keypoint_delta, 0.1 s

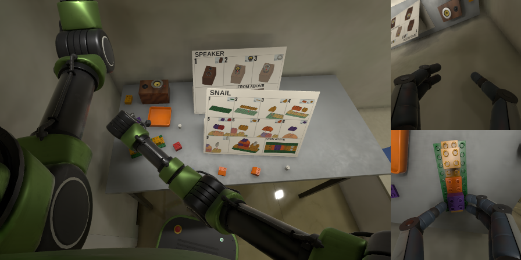R -251 738 374, 2 100 -5, 38 -5 -92, 35, tips 0 -25 144, 12 26 146, -12 26 147. L -301 224 713, 23 88 42, -93 7 37, 56, tips 0 37 146, 12 -36 147, -12 -36 147. Base. Head 12 59. Camera 1560, 0 86 51, 100 0 0

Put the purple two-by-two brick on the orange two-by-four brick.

R524462502492501519508499481t500489501i500509500m500510500 L500500500505499497496500501t500500501i500499500m500499500 B500500500 E500500
